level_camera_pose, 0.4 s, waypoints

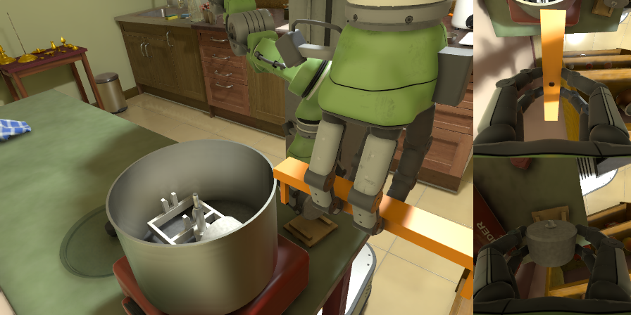R 111 442 517, 0 100 0, 88 0 48, 72, tips 18 -45 147, 18 43 147, -18 43 146, -18 -45 146. L 96 198 222, 0 100 0, 71 0 70, 21, tips 18 18 146, 18 -19 146, -18 -19 146, -18 18 146. Base. Camera 535, -5 54 84, 100 10 0
R528611379500600500588500548072t500500500i500500500m500500500r500500500 L524549305500600500571500570021t500500500i500500500m500500500r500500500 B500500500

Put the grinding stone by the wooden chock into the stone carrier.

R523592379500600500600500504058t500533492i500450482m500449481r500554481 L524549306500600500571500570007t500475487i500538479m500538478r500463480
